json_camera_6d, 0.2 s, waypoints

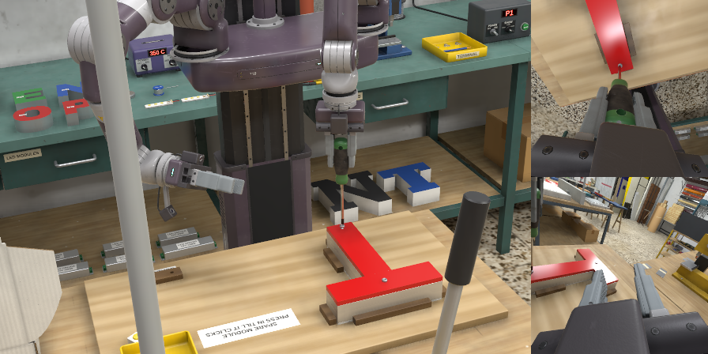R -64 17 1593, 91 21 -36, -35 -6 -93, 38. L 156 -36 1692, 6 88 46, -99 -2 17, 31. Base. Camera 1854, -5 -89 -46
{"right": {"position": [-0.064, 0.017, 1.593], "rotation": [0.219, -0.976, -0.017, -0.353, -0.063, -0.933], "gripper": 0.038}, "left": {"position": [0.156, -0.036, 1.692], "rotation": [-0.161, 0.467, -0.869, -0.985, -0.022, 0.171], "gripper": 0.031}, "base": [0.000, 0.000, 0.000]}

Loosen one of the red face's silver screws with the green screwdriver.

{"right": {"position": [-0.064, 0.017, 1.593], "rotation": [0.225, -0.974, -0.026, -0.352, -0.056, -0.934], "gripper": 0.038}, "left": {"position": [0.154, -0.036, 1.692], "rotation": [-0.854, 0.284, -0.435, -0.516, -0.371, 0.772], "gripper": 0.022}, "base": [0.000, 0.000, 0.000]}
